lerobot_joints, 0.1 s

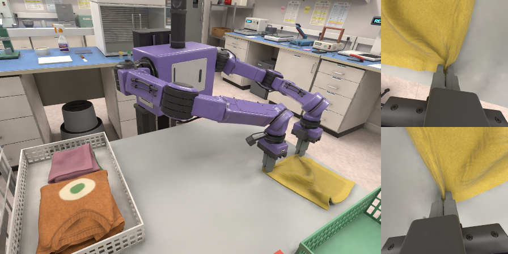R joints 94 8 74 75 -59 -88 22, 534 28 795, 7 1 -100, 94 -33 6, 6. L joints 68 42 111 85 -71 -110 -22, 575 219 797, 6 -4 -100, -99 13 -6, 6. Torso joints 648. Base. Camera 763 -623 1319, -60 61 -51, 69 72 5
{"right_j1.pos": 94.2, "right_j2.pos": 8.3, "right_j3.pos": 74.0, "right_j4.pos": 75.3, "right_j5.pos": -59.3, "right_j6.pos": -88.0, "right_j7.pos": 21.6, "right_grip.pos": 6, "left_j1.pos": 68.1, "left_j2.pos": 42.0, "left_j3.pos": 110.9, "left_j4.pos": 85.5, "left_j5.pos": -71.2, "left_j6.pos": -110.1, "left_j7.pos": -22.3, "left_grip.pos": 7, "t1.pos": 647.7, "forward.pos": 0.0, "left.pos": 0.0, "turn_left.pos": 0.0}

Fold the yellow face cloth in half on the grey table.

{"right_j1.pos": 93.5, "right_j2.pos": 7.9, "right_j3.pos": 74.0, "right_j4.pos": 73.8, "right_j5.pos": -59.6, "right_j6.pos": -87.7, "right_j7.pos": 20.4, "right_grip.pos": 6, "left_j1.pos": 68.2, "left_j2.pos": 40.8, "left_j3.pos": 110.6, "left_j4.pos": 83.4, "left_j5.pos": -71.6, "left_j6.pos": -110.0, "left_j7.pos": -23.1, "left_grip.pos": 6, "t1.pos": 647.0, "forward.pos": 0.0, "left.pos": 0.0, "turn_left.pos": 0.0}
